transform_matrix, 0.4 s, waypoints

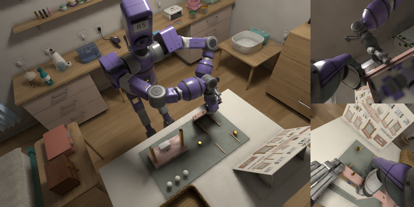R 446 180 154, -42 -6 -91, 91 -6 -42, 14, tips 15 26 125, 15 67 125, 6 43 75, -10 40 66. L 443 268 155, 93 -13 -34, -34 1 -94, 4, tips 14 -37 124, 23 -56 125, 6 -56 125, -10 -43 56. Base. Camera 935 -371 1087, -60 26 -75, 55 82 -15
right matrix: 0.027 0.907 -0.420 0.446 0.997 -0.055 -0.055 0.180 -0.073 -0.417 -0.906 0.154; gripper: 0.014; thumb: 0.015 0.026 0.125; index: 0.015 0.067 0.125; middle: 0.006 0.043 0.075; ring: -0.010 0.040 0.066
left matrix: -0.128 -0.339 0.932 0.443 -0.991 0.009 -0.133 0.268 0.037 -0.941 -0.337 0.155; gripper: 0.004; thumb: 0.014 -0.037 0.124; index: 0.023 -0.056 0.125; middle: 0.006 -0.056 0.125; ring: -0.010 -0.043 0.056
base: 0.000 0.000 0.000

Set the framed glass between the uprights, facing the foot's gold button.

right matrix: 0.027 0.908 -0.418 0.446 0.997 -0.055 -0.054 0.180 -0.072 -0.416 -0.907 0.154; gripper: 0.000; thumb: 0.018 0.057 0.114; index: 0.020 0.036 0.114; middle: 0.006 0.043 0.072; ring: -0.010 0.040 0.063
left matrix: -0.128 -0.338 0.932 0.444 -0.991 0.008 -0.133 0.268 0.037 -0.941 -0.336 0.154; gripper: 0.000; thumb: 0.021 -0.064 0.112; index: 0.020 -0.041 0.119; middle: 0.005 -0.044 0.119
